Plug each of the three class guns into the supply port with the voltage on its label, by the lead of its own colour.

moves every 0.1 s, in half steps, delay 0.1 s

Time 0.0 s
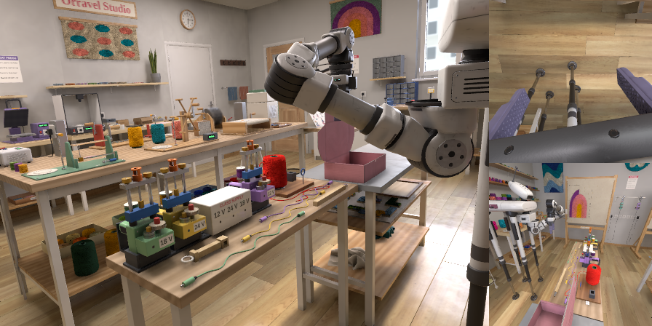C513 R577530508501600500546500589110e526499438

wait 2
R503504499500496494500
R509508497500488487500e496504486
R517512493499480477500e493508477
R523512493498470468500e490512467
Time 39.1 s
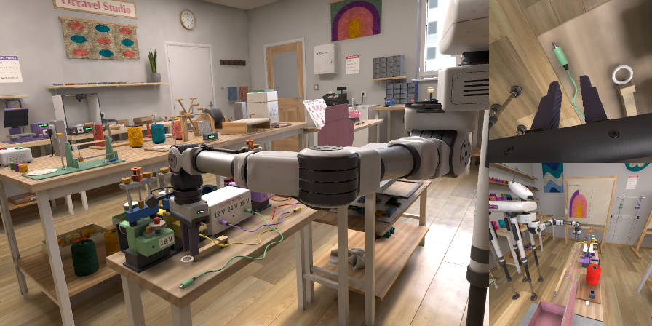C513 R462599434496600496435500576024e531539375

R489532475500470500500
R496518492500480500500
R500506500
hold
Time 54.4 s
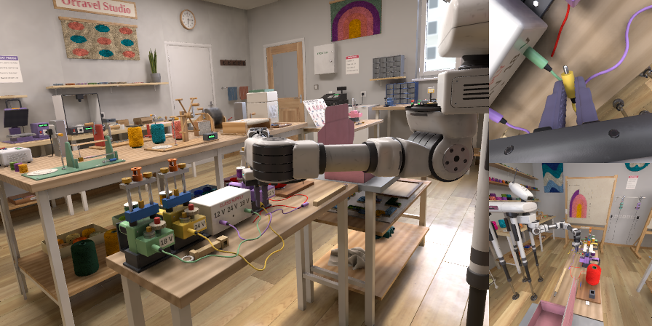C513 R509599514498600505596500527012e515540420

R445508463500460500500
R448514466500460500500e502502480
R456524473500460500500e502502488
R468530483500460500500
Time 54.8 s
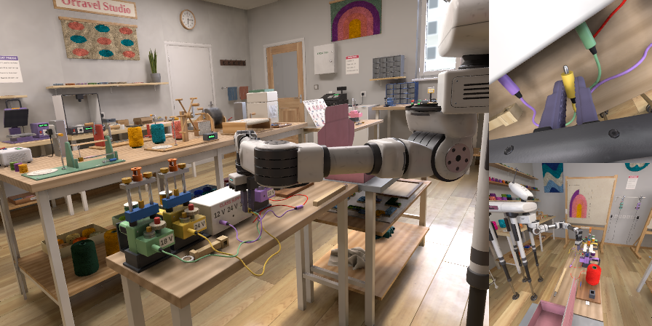C513 R497601506497600504585500553012e515541414

R480528489500464500500
R491518497500472500500
R498510499
R499504502500496500500
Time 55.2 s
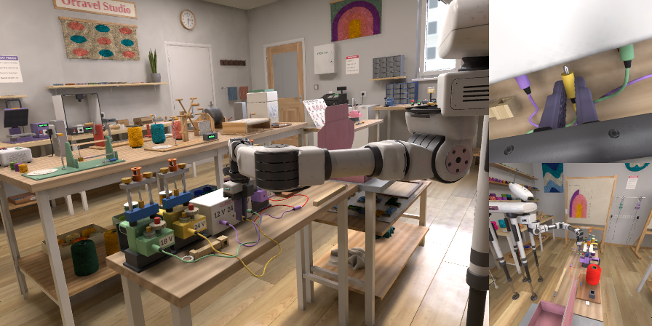C513 R493606504496600503568500573012e515543413

hold
hold
R502500501
R500500506
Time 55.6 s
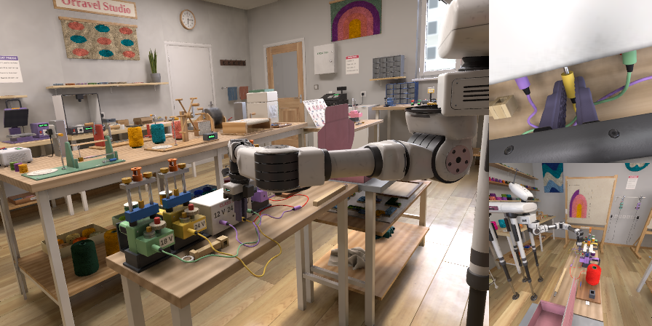C513 R493606504496600503567500574012e515544413

R499502516
R495502522
R492500516
R490500511
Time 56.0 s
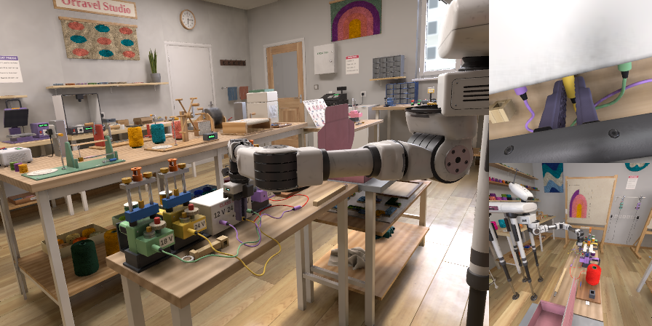C513 R492606507496600503567500574012e515544416

R491500510
R491500510
R489500509
R488500511
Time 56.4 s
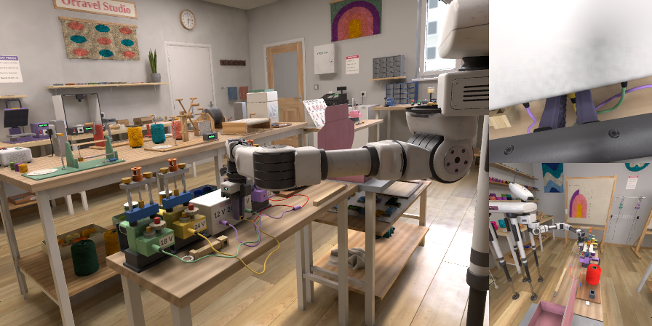C513 R490606509496600503567500574012e515544419

R486500512
R486500512
hold
R491500510
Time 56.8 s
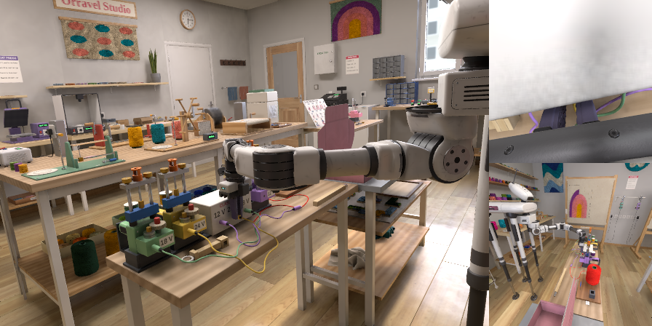C513 R489606510497600502567500574012e514545421

hold
hold
R497500503
R503500497
R505500497
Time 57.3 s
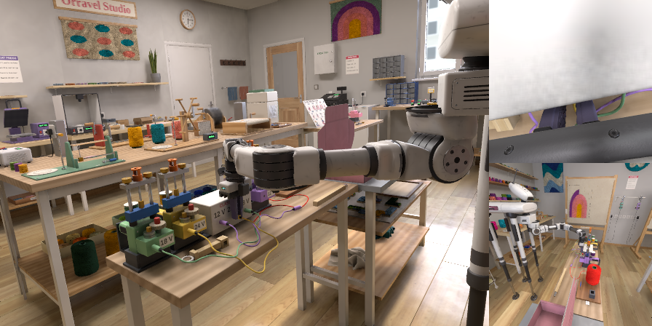C513 R489606510497600503567500574012e514545421

R505500497
hold
hold
R500500500500500500500
hold
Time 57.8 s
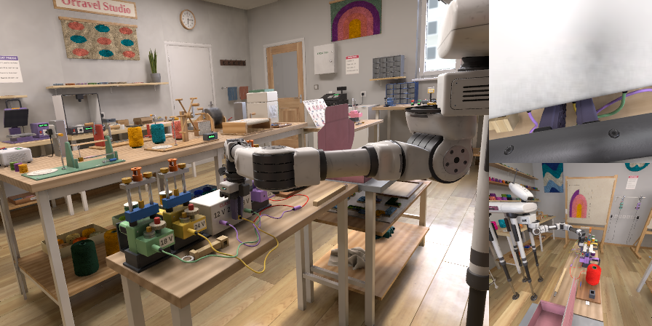C513 R489606510495600504567500574012e514545419

hold
hold
R501500498500500500512
hold
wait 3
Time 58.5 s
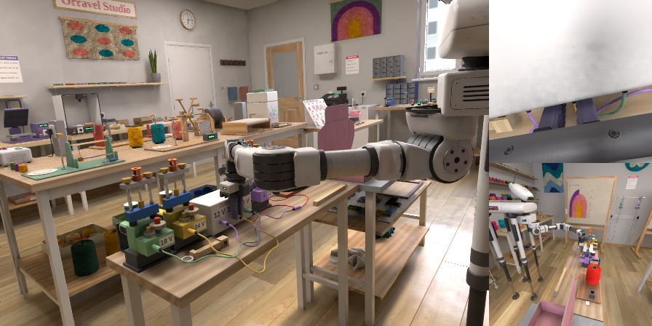C513 R489607510495600504567500574019e515545419

hold
R502496501500504500500
R503488499498512499500
R508480501498524499500
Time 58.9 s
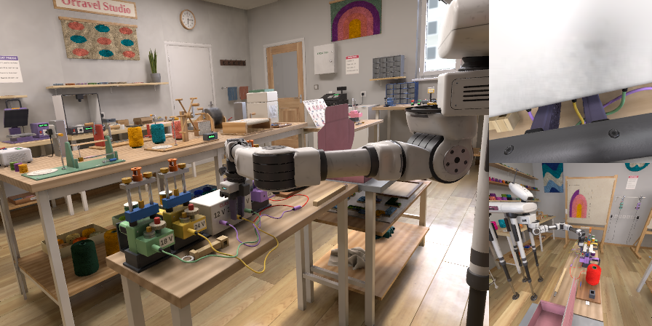C513 R490606510495600504568500573024e515545419

R515470507500534500500
R526466517500538500500
R538474525500540500500
R547486530500542500500e499488523
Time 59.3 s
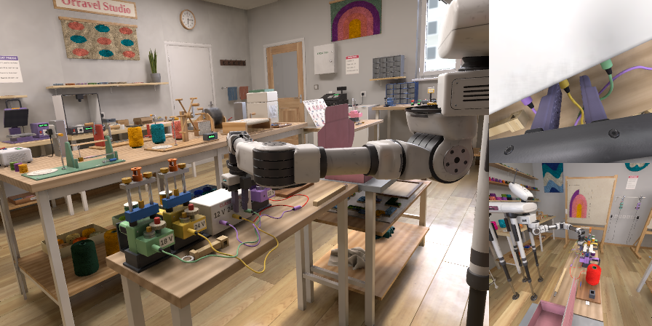C513 R493600512496600504584501555024e515543419

R550494533500542500500
R550496533500542500500
R550498533500540500500
R550500533498540499500
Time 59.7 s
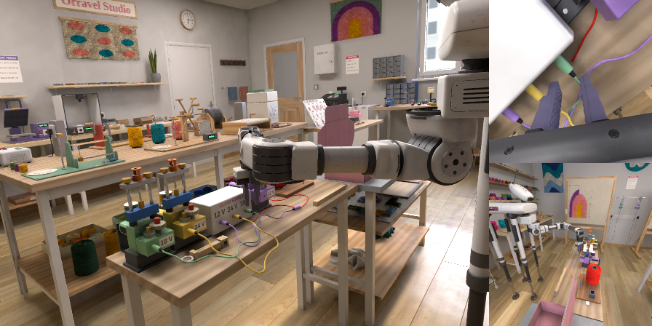C513 R503598518498600505596501527024e514542424

R550502533498540499500
R550502533500542500500e500496532
R550504533500542500500
R550504533500540500500
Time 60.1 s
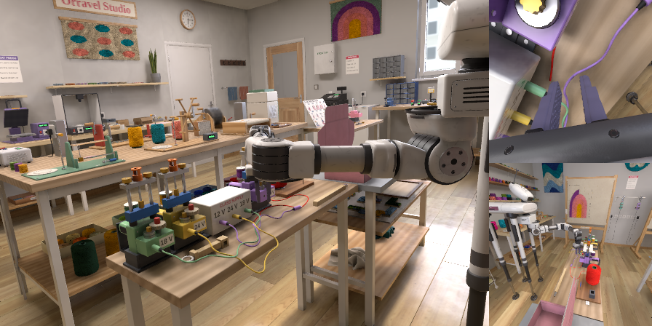C513 R514599525500600505600501498024e514542430

R550508533500540500500
R550506533500540500500
R550506533500542500500
R551506531500542500500e505504537
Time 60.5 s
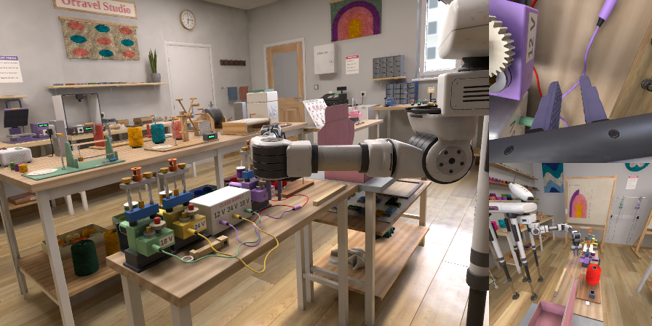C513 R524600532501600505595500470024e515543437

R551508531501540498500e505502535
R550508533500540500500e506504538
R548512533500540500500e505506542
R546510532500542500500e506506540
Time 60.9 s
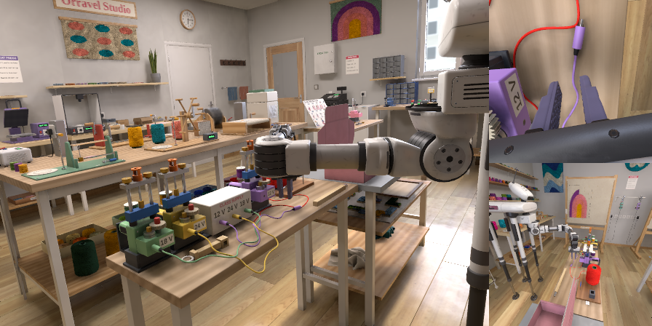C513 R535602538503600504582500443024e516544445

R544510527500542500500e509508537
R537510523500538500500e508508528
R523510514500532500500e506506521
R512506508500524500500e503502509
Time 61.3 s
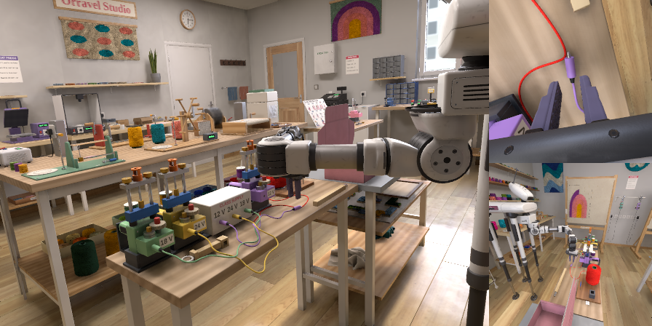C513 R543604543504600503563500422024e518545453

hold
hold
hold
R498512499
R499524497
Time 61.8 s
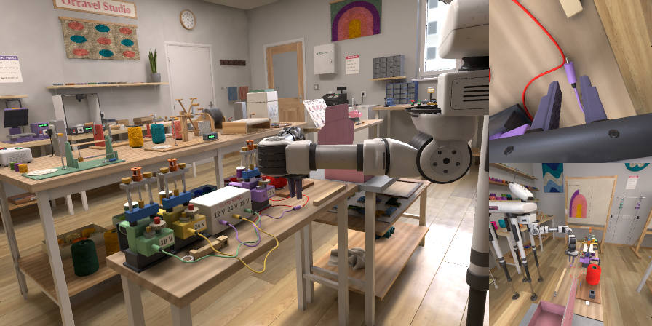C513 R544604544504600503557500418024e518546454

R499534497
R499538497
R498538499
R500532500
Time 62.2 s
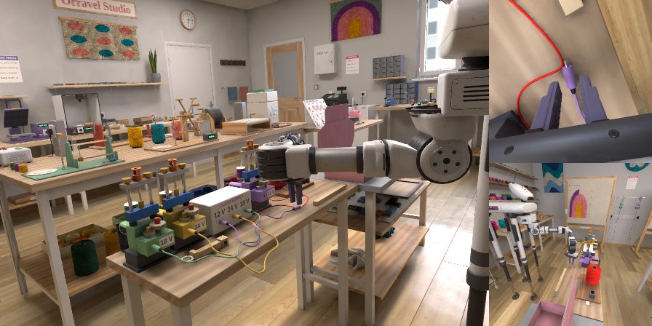C513 R544611543504600503557500418024e518549454

R502522501
R502512501
R500506500
hold
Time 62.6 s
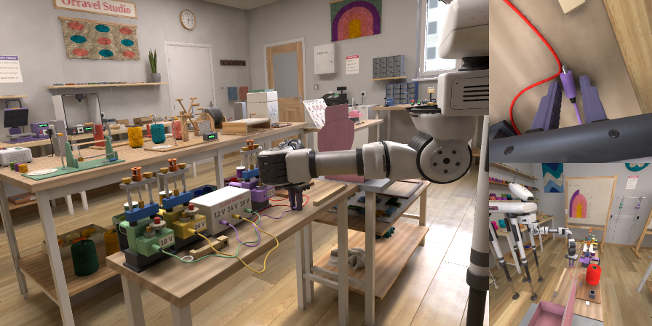C513 R544615543504600503557500418024e518552454

hold
R500500500500500500476
hold
hold
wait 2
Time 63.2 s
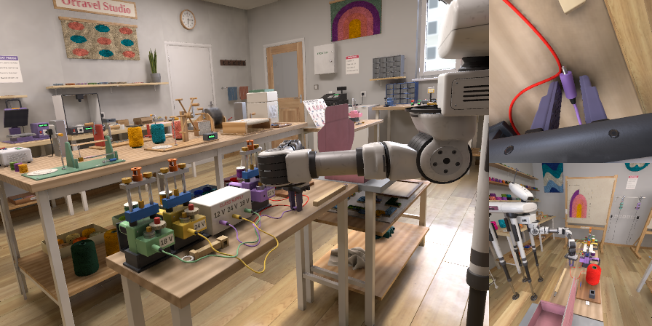C513 R544616543504600503557500418020e518552454

hold
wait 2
R500496500500498500500
R500492500500494500500e499490497
R498486499500482500500e499488497
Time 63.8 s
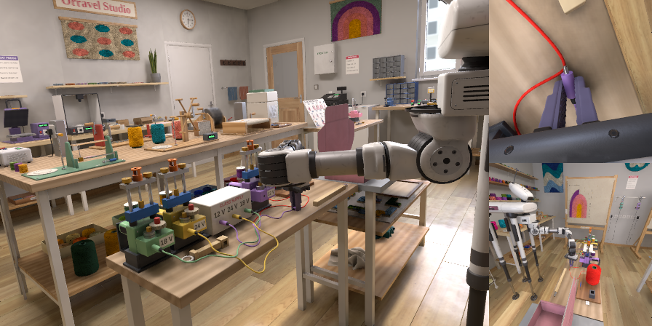C513 R544616543504600503557500418012e518552454

R496480499500468500500e499486497
R491478495500462500500e497490491
R488480492500460500500e495490484
R484482491501460498500e495490484
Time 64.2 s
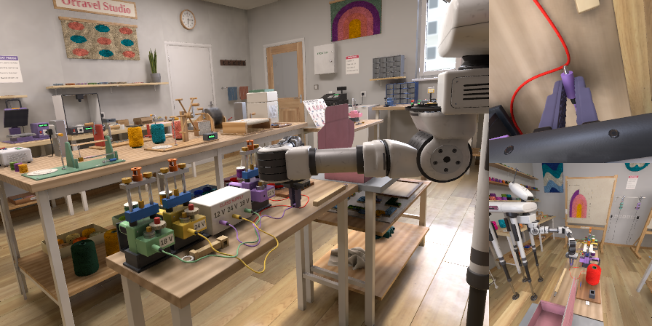C513 R543612543503600504572500430012e518550453

R484482491501460498500
R485484489500460500500
R483486488500460500500
R481488487500462500500
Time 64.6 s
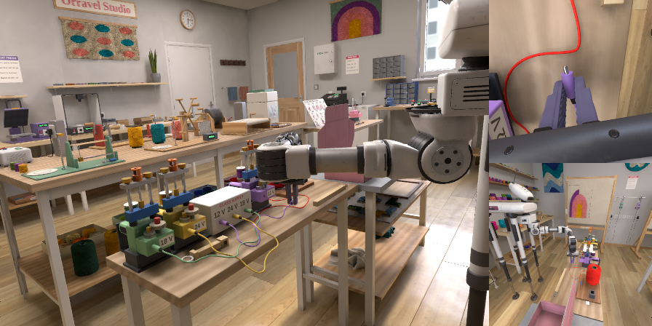C513 R540609541503600505589500454012e517548450

R481488487500462500500
R481488487500460500500e496486486
R481488487500460500500
R481488487500460500500
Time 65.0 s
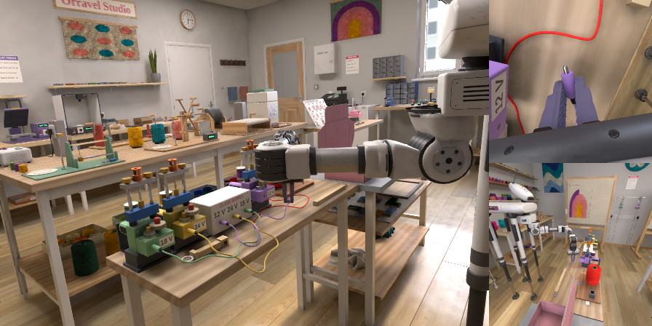C513 R536606539501600505598500480012e516547446

R481490487500460500500
R481490487500460500500
R481490487500462500500
R481490487500462500500
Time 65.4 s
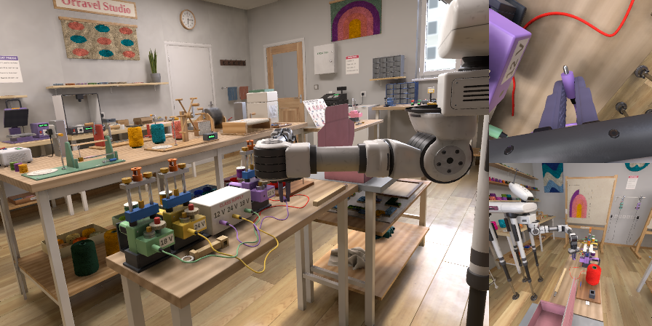C513 R532604536499600506600500509012e516545443

R479490487500460500500e498486487
R479490487500460500500e498486487
R478492489500460500500e499486489
R478494489501462498500
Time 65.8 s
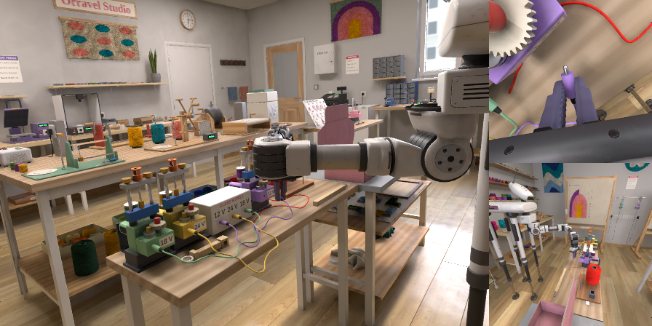C513 R528601533497600505593501537012e515543440

R478492489499462497500
R478490491500460500500
R481496494500460500500
R486500498500466500500
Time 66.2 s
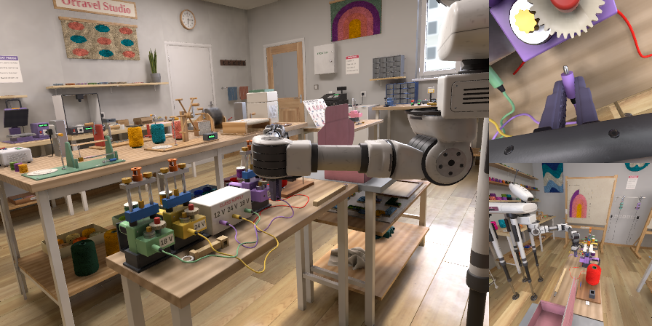C513 R523600531497600504579500561012e515543438

R492502499500474500500
R497500501500486500500
R498500499
R500500500
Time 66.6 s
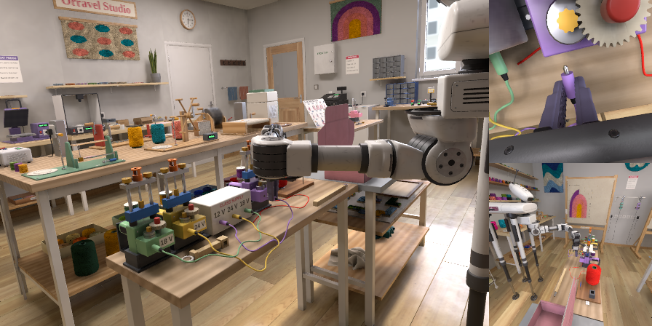C513 R521600531496600503566500575012e515543438

R500500500500500500500
hold
R499500510
R496502520
R494502519
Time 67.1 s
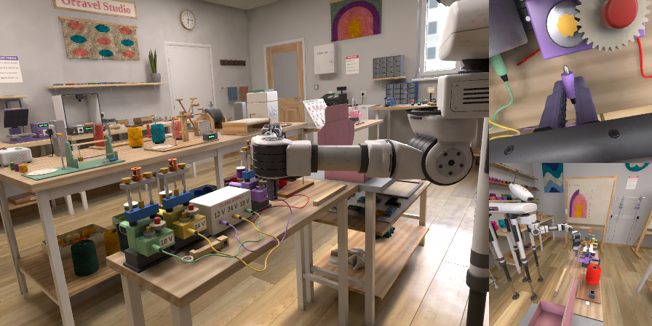C513 R521600532496600503566500575012e515543439

R489500513
R489498509
R489500509
R491500510
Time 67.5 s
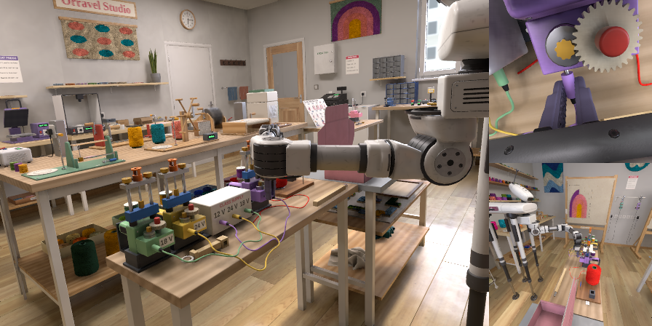C513 R519600535496600503566500575012e515543442

R488500511
R487500513
R486500512
R486502512
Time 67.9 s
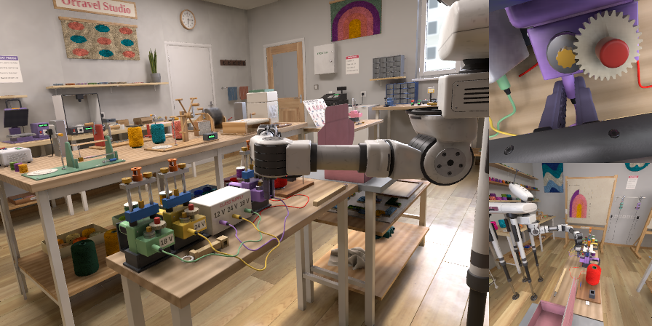C513 R518600536497600502566500575012e516544444

hold
hold
hold
R497500501
R503502497
